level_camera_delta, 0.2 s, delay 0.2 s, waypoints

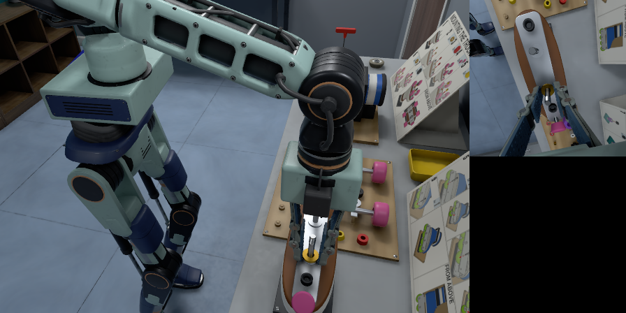R 99 475 353, 1 100 0, 96 -1 -27, 24. Base. Camera 684, -3 63 78, 100 4 0

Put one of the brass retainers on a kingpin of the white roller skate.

R500499500501500501511 B500500500
